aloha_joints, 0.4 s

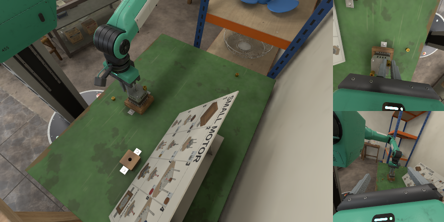R joints -26 48 44 132 -37 75 -82, 323 -309 329, 14 99 -7, 90 -10 42, 110. L joints 92 29 -107 117 -95 75 -6, 464 73 100, -1 0 -100, -100 6 1, 13. Torso joints 641. Base. Camera 795 -177 617, -27 42 -87, 84 54 0
[1.609, 0.513, -1.870, 2.034, -1.664, 1.301, -0.100, 0.12, -0.462, 0.843, 0.760, 2.312, -0.649, 1.317, -1.436, 1.00, 0.641, 0.000, 0.000, 0.000]

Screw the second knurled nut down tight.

[1.624, 0.510, -1.894, 2.031, -1.653, 1.275, -1.100, 0.00, -0.463, 0.838, 0.757, 2.311, -0.654, 1.319, -1.441, 1.00, 0.643, 0.000, 0.000, 0.000]
